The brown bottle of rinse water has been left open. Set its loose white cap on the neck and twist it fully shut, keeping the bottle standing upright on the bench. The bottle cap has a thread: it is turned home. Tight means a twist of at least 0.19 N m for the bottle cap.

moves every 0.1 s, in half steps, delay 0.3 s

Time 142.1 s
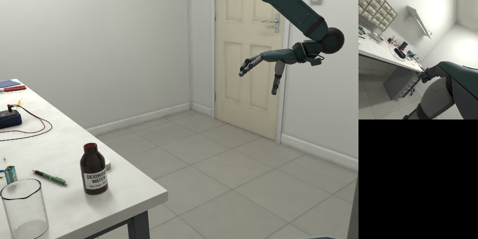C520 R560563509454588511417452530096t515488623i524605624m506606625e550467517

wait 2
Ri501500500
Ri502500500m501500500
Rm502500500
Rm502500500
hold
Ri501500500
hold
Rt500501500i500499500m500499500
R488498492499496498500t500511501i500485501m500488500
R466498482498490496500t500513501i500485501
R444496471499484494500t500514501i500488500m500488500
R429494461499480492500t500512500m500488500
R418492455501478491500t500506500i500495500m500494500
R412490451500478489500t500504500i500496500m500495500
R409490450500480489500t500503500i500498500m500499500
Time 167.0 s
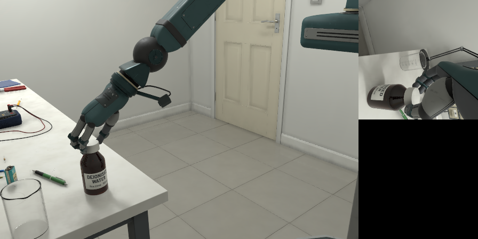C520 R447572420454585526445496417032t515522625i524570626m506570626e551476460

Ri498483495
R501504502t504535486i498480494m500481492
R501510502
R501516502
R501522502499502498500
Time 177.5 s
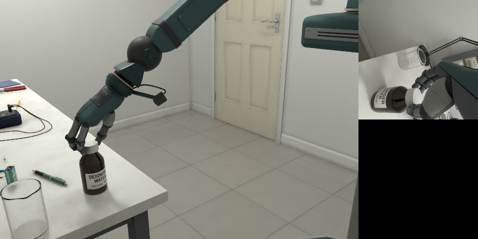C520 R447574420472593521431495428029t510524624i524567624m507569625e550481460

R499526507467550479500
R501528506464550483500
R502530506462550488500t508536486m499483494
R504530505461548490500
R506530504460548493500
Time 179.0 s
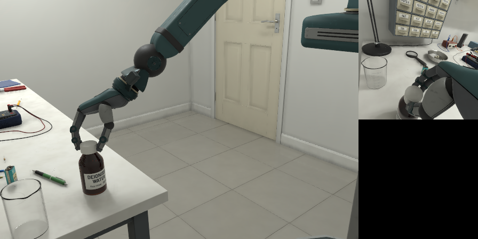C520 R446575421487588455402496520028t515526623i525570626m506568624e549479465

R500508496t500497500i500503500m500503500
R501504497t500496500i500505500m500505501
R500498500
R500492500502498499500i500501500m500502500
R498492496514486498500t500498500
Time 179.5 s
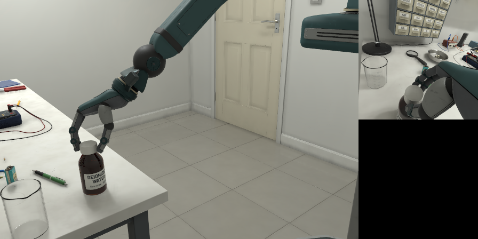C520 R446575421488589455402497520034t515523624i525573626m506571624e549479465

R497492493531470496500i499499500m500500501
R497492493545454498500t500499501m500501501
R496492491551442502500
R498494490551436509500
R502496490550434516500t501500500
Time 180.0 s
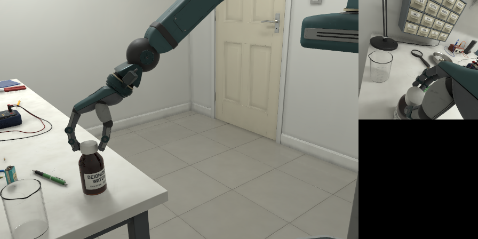C520 R446574420496595469400497504040t514519624i524575626m506573625e549480464

R505498491546434522500
R508500492544436527500
R508502494543436534500
R509504496541440539500t500506500i500493500m500495500
R510504498534452540500t500512500i500487500m500488500
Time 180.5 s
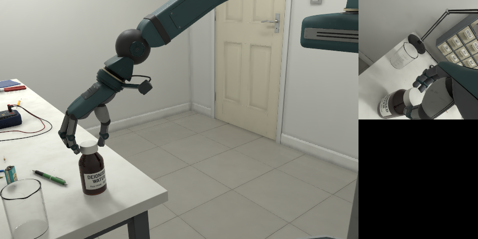C520 R446573420487598512417496444040t515519624i524575626m506574625e549486462

R508504499525466533500t500503500i500497500m500498500
R505502502513482521500t501510497i499497498m500498498
R503502503t502525492i498491496m499492495
Rt503536486i497483494m499484493
R501500502t503533488
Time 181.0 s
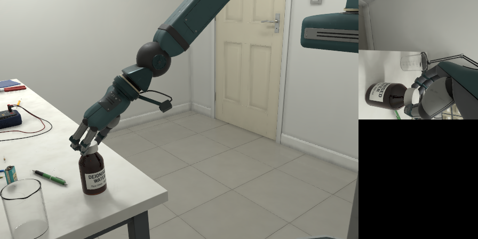C520 R447573420448581527450497413033t515522625i524569626m506570626e551477460

R501504502t503534487i498480494m500482493
R501506502
R501512502i498481495
R501520502498502496500
R501520502495510487500
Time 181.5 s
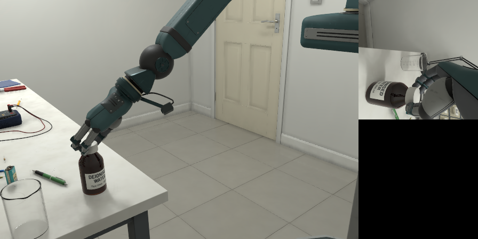C520 R447573420446580527451497413029t515525624i524569625m506570625e551477460

R499522503488518477500
R495522504480528469500
R495520504476538464500t508535486i497483495m500484494
R494520507472544464500t508535486
R494522507469546468500
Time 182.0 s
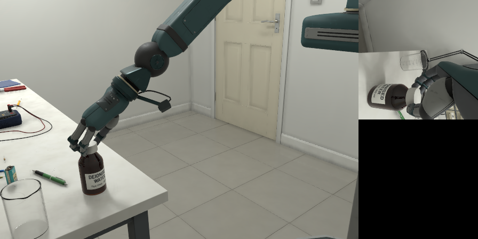C520 R446574420457587525442495418029t511525624i525568625m506569624e550479460

R497522508469546472500
R499524507468548477500
R499526507465550480500
R501526508464550483500
R503528507464550487500
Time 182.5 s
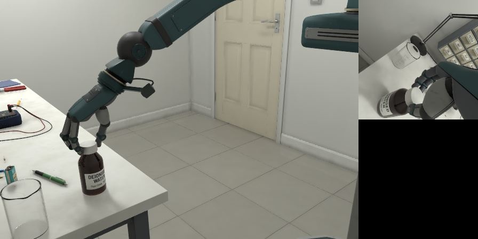C520 R446574420489599509414495449029t511525623i524568625m507569623e549487462

R504528505461548490500
R506530504460548493500
R507530506459546496500
R508530503462538499500
R507528501470528502500
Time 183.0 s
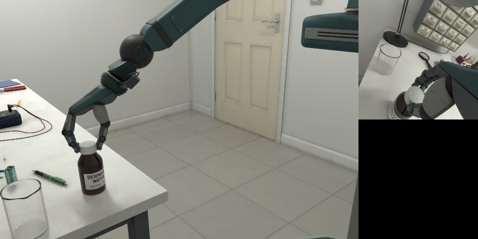C520 R446574421497597477400495493029t513526623i525569626m507569623e549485464

R506526499483516501500
hold
hold
R501518497t502526492i497485496m499488497
R501512497t501509498i499495499m500496499
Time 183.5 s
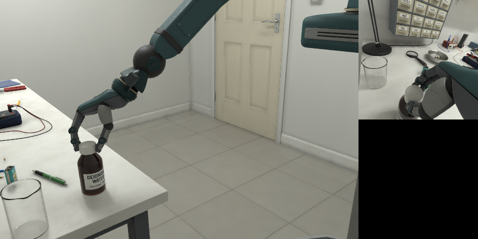C520 R446575421487589455402496520029t516527623i525571626m507569623e548480465

R501508497t500499500i500501500m500501500
R501504497t500497500i500503500m501503500
R501502497t500496500i500504500m500504501
R499498498502498499500
R497494497514486498500m500502500
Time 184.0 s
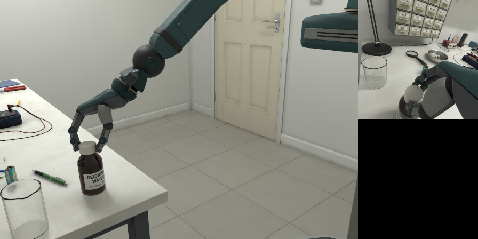C520 R446575421488589455402496520032t516524623i525573626m507570623e549479465

R496492495531472496500t500498500i500501500
R496492491545454498500i499500500m500499501
R497492488551442502500i499499499m500500501
R498492490551436509500t500499501m500500501
R501494491549434514500i499499500
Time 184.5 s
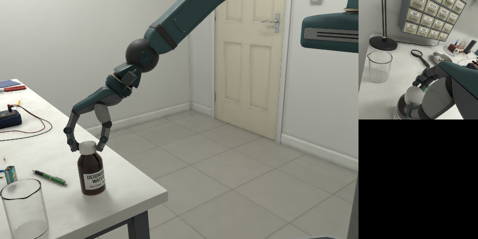C520 R445574421495595469400497504039t516521623i525576626m507574623e549481465

R505498491548434521500
R508500492545434529500i500499500
R508502494544436536500m500501501
R511504495541442539500t500506500i500493500m500495501
R510504498534454538500m500494500
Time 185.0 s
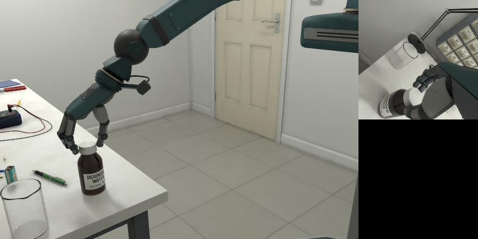C520 R445573420487598513417496444040t515519624i524575626m507574625e549487462

R508504499525466533500t500510498i499495499m499495498
R505502502513482521500t501522494i499491497m499492496
R503502503505494507500t503534488i498485495m499486494
Rt503534487i498483495m499484494
Rt503535486i498481494m499482493
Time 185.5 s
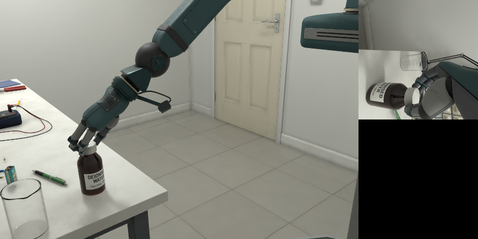C520 R446573419448581527450497414032t516523624i524570625m506571625e551478460

R501504502t503534487i498481495
R501508502
R501514502
R501520502499502498500
R499522503493510490500
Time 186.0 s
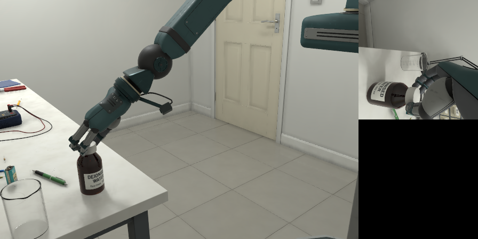C520 R446574420447580527451497413029t515525624i524569625m505570625e551477460

R499522503488518477500
R497520503480528467500
R495520504474538465500t508535486
R496520506472544464500
R498522505471546467500
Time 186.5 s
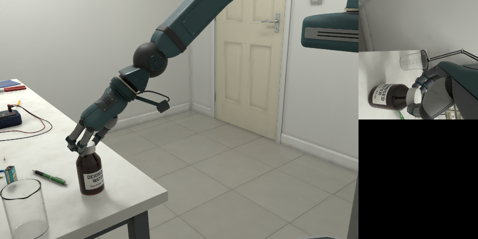C520 R446574420457587526442496418029t511525624i524568625m505570625e550480460

R499524507469546472500
R501524506468548477500
R501526508465550480500
R503528507464550483500
R504528505464550487500
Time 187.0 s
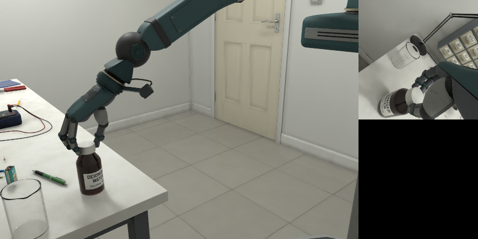C520 R445574420489599509414495449028t511526623i524569625m505570624e549489462

R506530504461548490500
R509530505460548493500
R508530503459546496500
R508530503462538499500
R509528501470528500500
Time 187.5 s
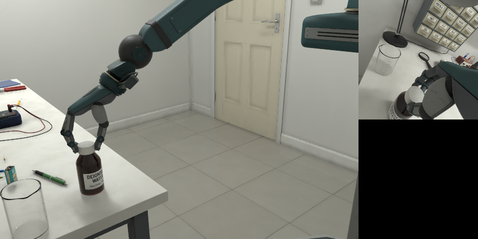C520 R445574421497597477400495493028t514527623i525570626m505570623e549486464

R506524499483516501500
Rm501485496
R505522496
hold
Rt500526491i497485496m500489498
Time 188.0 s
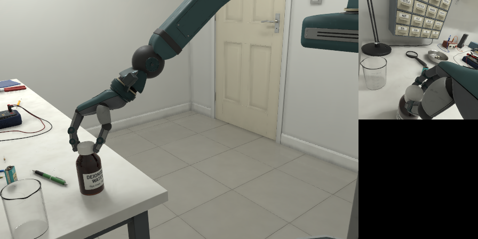C520 R445575421487588455402495520028t518527623i525571626m505568622e548481465

R504518494t500509498i499495499m500496499
R502514495t500499500i500501500m500501500
R502508495t500497500i500503500m500503500
R503504497t500496500i500504500m500504501
R501498497
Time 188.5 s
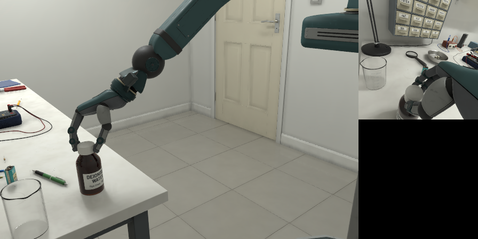C520 R445575421487588455402496520029t518526624i525572626m505569622e548481465

R499494498502498499500
R498492496514488496500m500501500
R496492495529474496500m500501500
R495492493540458498500
R494492492548446501500t500499500i500501500
